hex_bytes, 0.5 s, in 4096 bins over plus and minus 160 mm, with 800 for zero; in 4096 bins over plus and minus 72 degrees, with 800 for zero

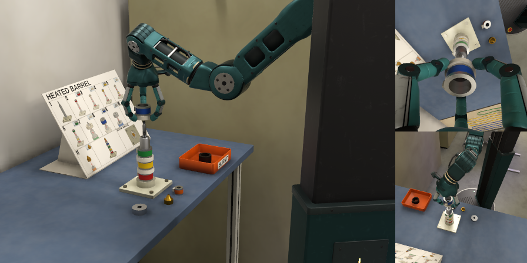R -156 418 1396, 0 100 0, 12 0 -99, 44, tips 0 -31 151, 26 15 152, -27 15 151. Base. Camera 652, 0 32 95, 100 0 0

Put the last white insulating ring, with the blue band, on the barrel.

817805B05800800800CCD800800800800800800800800800800800800
